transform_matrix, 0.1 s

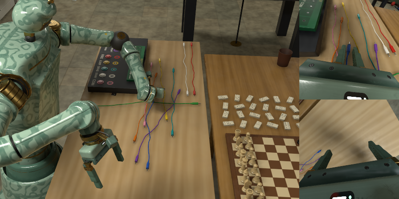R 485 -444 1002, 32 -13 -94, -39 -92 -1, 110. L 583 288 788, 18 85 -50, 98 -20 1, 21. Base. Camera 664 -1176 1840, -6 79 -60, 100 9 1
right matrix: 0.865 -0.388 0.319 0.485 -0.367 -0.921 -0.127 -0.444 0.343 -0.007 -0.939 1.002; gripper: 0.110
left matrix: 0.093 0.980 0.176 0.583 0.494 -0.199 0.846 0.288 0.864 0.008 -0.503 0.788; gripper: 0.021
base: 0.000 0.000 0.000

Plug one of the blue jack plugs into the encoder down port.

right matrix: 0.865 -0.389 0.318 0.484 -0.367 -0.921 -0.127 -0.444 0.343 -0.007 -0.939 1.002
left matrix: 0.093 0.980 0.176 0.583 0.494 -0.199 0.846 0.291 0.864 0.009 -0.503 0.785
